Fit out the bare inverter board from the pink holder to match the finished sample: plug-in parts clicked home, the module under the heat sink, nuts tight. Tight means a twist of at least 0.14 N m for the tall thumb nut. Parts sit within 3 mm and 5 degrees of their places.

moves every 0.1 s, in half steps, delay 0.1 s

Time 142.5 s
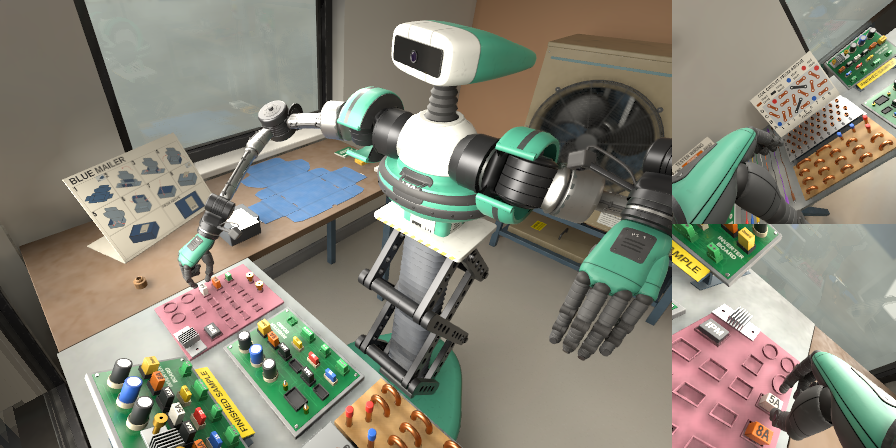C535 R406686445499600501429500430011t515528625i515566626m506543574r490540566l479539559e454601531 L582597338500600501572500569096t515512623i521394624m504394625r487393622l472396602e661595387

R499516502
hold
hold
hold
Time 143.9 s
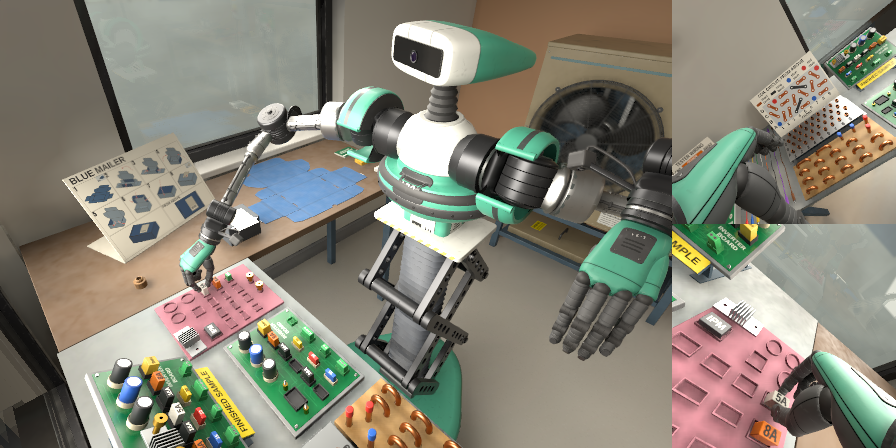C535 R406689445499600501428500431002t515533624i516559626m506543573r490540564l479539558e454602531 L582597338500600501572500569096t515512623i521394624m504394625r487393622l472396602e661595387

R522428482
R539434470m500500498r499501498l501501499
R558450453
R569468441501500498500
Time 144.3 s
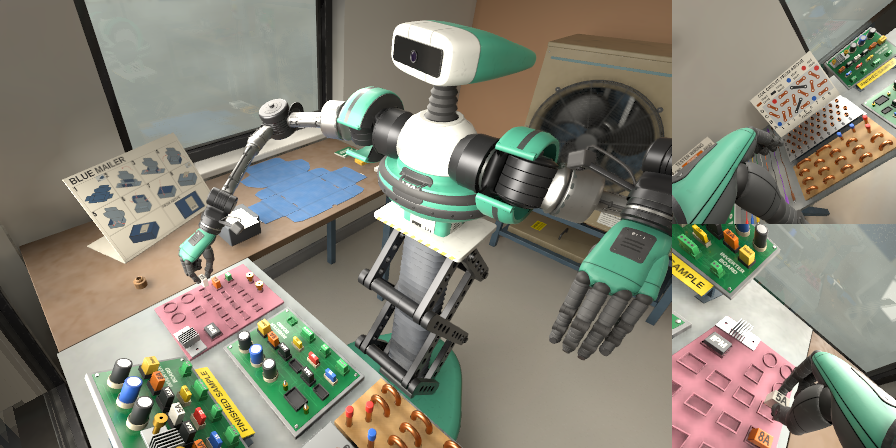C535 R409677442499600501428500431002t515534625i516559626m507543570r490540561l479540556e455599533 L582597338500600501572500569096t515512623i521394624m504394625r487393622l472396602e661595387

R579486431e483504459
R584496429
R587500428
R587500428
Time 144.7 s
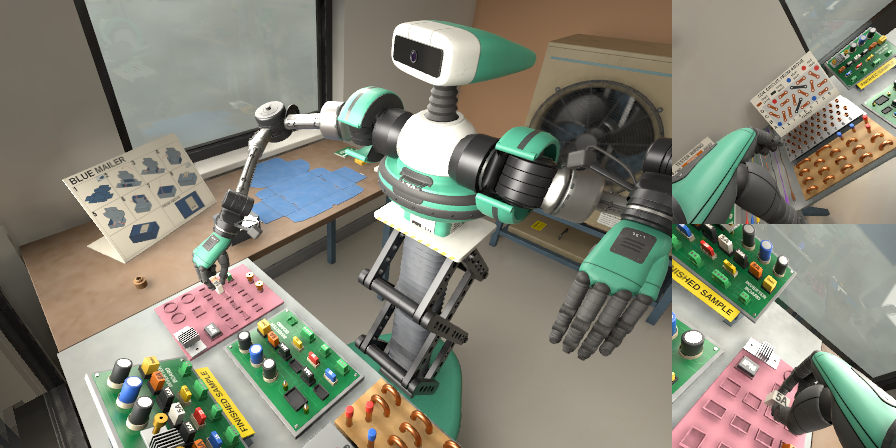C535 R424673428499600501428500431002t515534625i516559626m506544569r490541561l479540556e452599527 L582597338500600501572500569096t515512623i521394624m504394625r487393622l472396602e661595387

R586498430
R586500430e488518425
R586502430
R585500427502500501500
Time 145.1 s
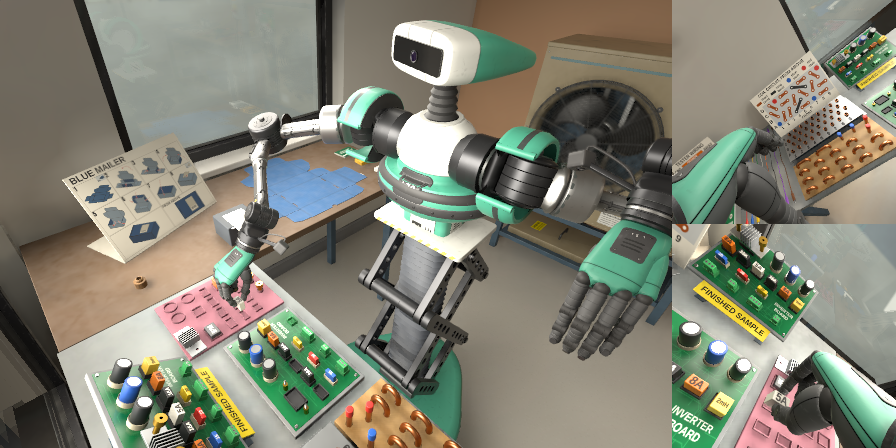C535 R442673414500600501428500431002t515534625i516559626m506544569r490541561l479540556e449604514 L582597338500600501572500569096t515512623i521394624m504394625r487393622l472396602e661595387

R585498427
R586498430e507518407
R585502432e514516407
R581506432e519518409
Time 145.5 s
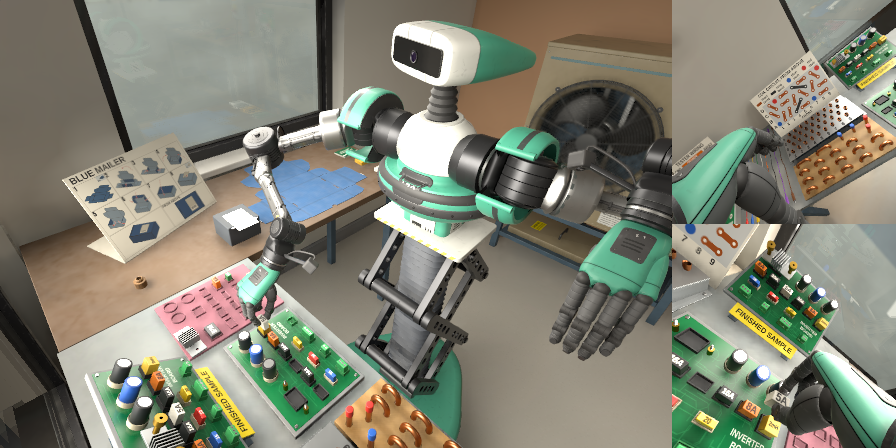C535 R459673399499600502428501431002t515534625i516559626m506544569r490541561l479540556e449608496 L582597338500600501572500569096t515512623i521394624m504394625r487393622l472396602e661595387

R574520438e527524416
R563534447e529526430
R543546465
R522550481
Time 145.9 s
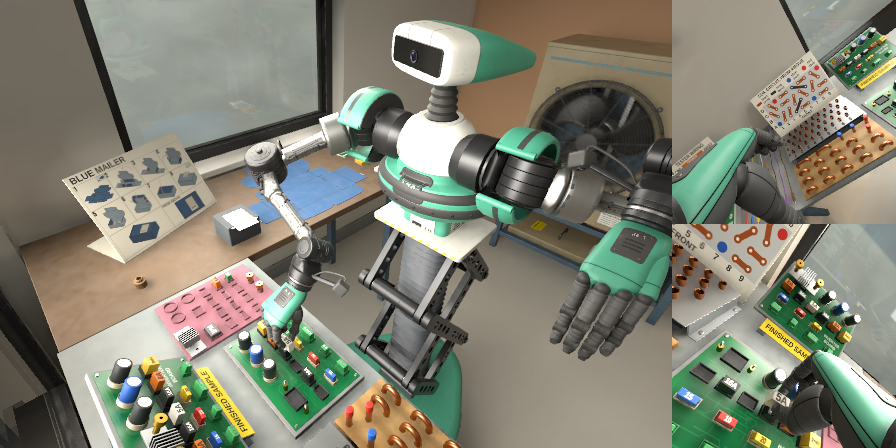C535 R473676386499600502428501431002t515534625i516559626m506544569r490541561l479540556e454612479 L582597338500600501572500569096t515512623i521394624m504394625r487393622l472396602e661595387

R508534495
hold
R499502502
R499500502501502498500
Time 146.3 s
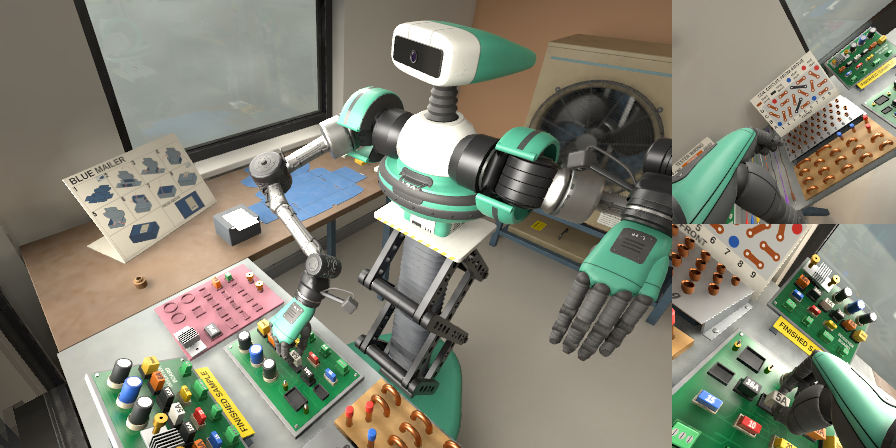C535 R477683384499600501428501431002t515534625i516559626m506544569r490541561l479540556e456616475 L582597338500600501572500569096t515512623i521394624m504394625r487393622l472396602e661595387

hold
R500498500500500500500
hold
hold
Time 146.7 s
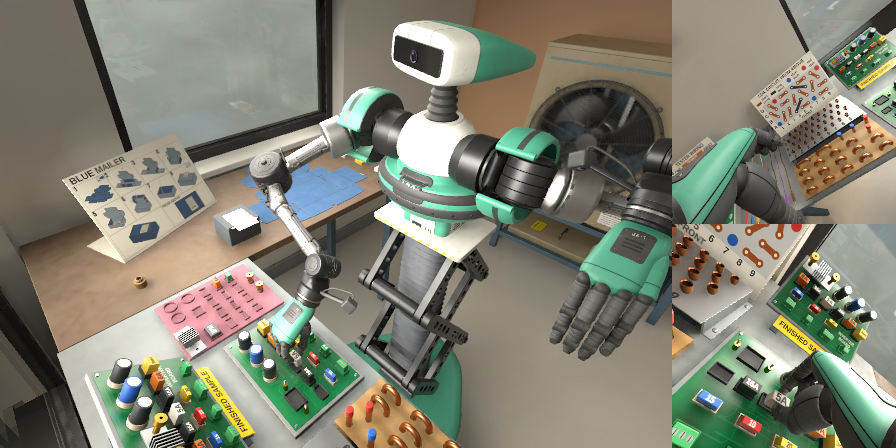C535 R477683384500600502427501432002t515534625i516559626m506544569r490541561l479540556e456616475 L582597338500600501572500569096t515512623i521394624m504394625r487393622l472396602e661595387

R499502502495502502500
R499506502489504507500
R499512502492504505500
R500514500
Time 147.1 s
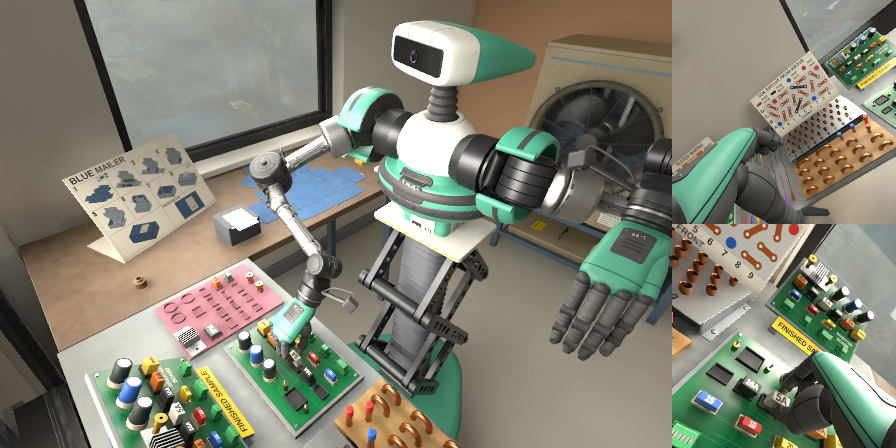C535 R476684384498600498427497432002t515534625i516559626m506544569r490541561l479540556e456617476 L582597338500600501572500569096t515512623i521394624m504394625r487393622l472396602e661595387

R501514498
R502512501
hold
hold
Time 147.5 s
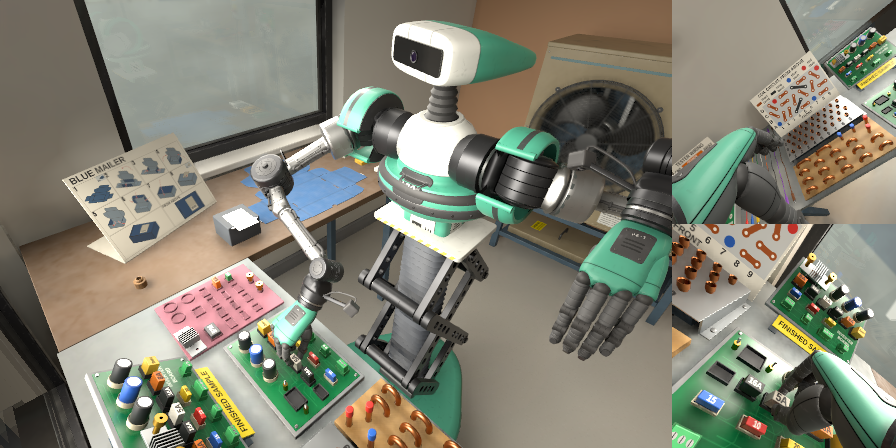C535 R477686384497600497426496433002t515534625i516559626m506544569r490541561l479540556e457619476 L582597338500600501572500569096t515512623i521394624m504394625r487393622l472396602e661595387

hold
R498502499t500503499i500497499
Rt499500500i500499500
Rt500499500i500501500
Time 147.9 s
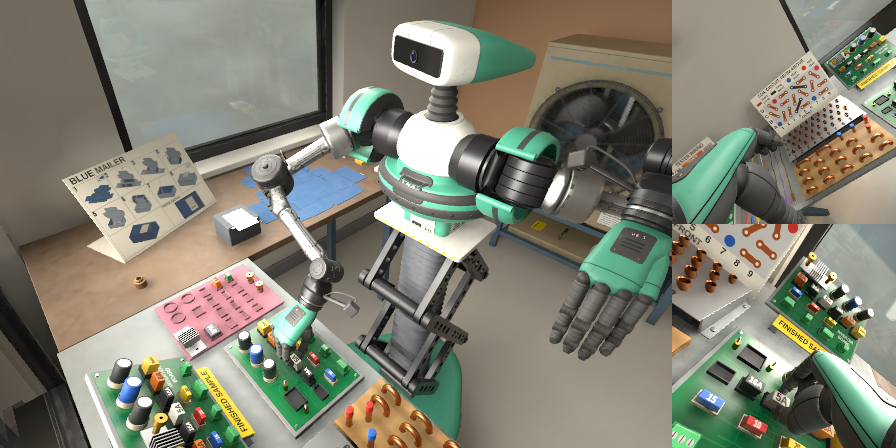C535 R477687384497600497426496433002t515534625i516559626m506544569r490541561l479540556e457619476 L582597338500600501572500569096t515512623i521394624m504394625r487393622l472396602e661595387

R499496502t500499500i500502500
R492472504t500498500i499503500
R479446509t500497500i499503500e481468516
R454444521t500496500i499505500m500500502r500500502l500500501e472460534
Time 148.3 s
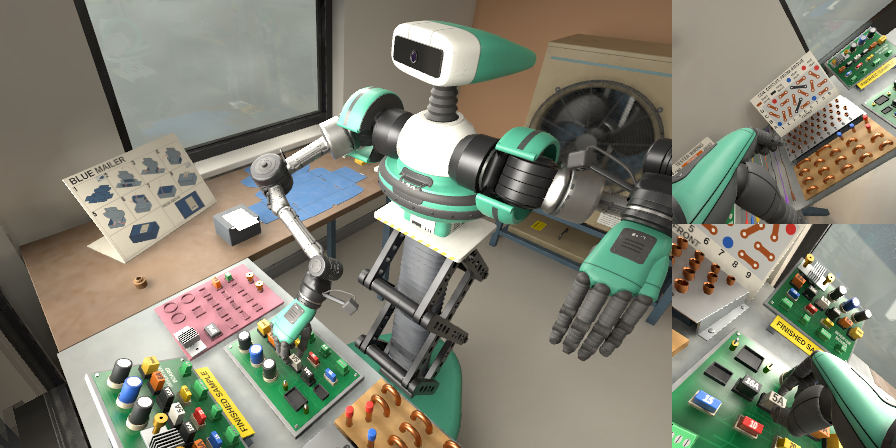C535 R475683384497600497426495433006t514532625i515561626m506544569r490541561l479540556e456618476 L582597338500600501572500569096t515512623i521394624m504394625r487393622l472396602e661595387

R426460532501498498500t501498500l500499502
R405480541i500502499m500499503r500500502l500499503
R396490544503498499500m500500502r500500502
R393498547503498499500m500500502r500500502e483474568
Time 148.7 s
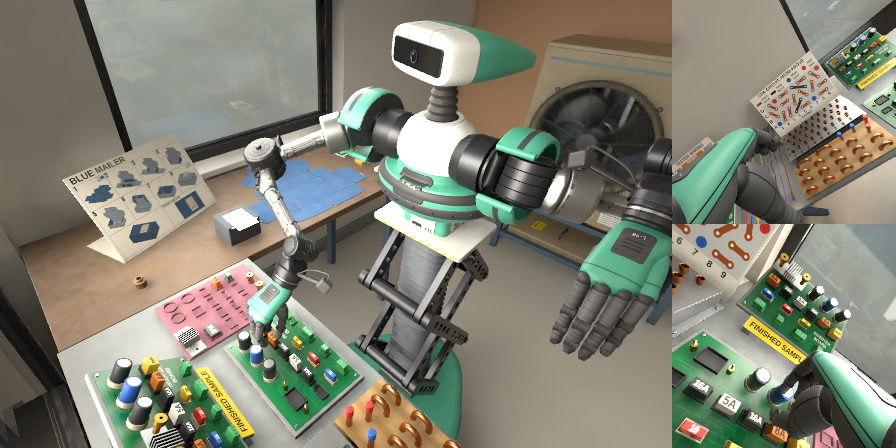C535 R460676391498600497427496432010t515529625i515565625m506543572r490541563l478539558e451611486 L582597338500600501572500569096t515512623i521394624m504394625r487393622l472396602e661595387

R391498547503498499500r500500502l500500501
R391498547503496499500m500500501
R393504545
R401514542501498498500
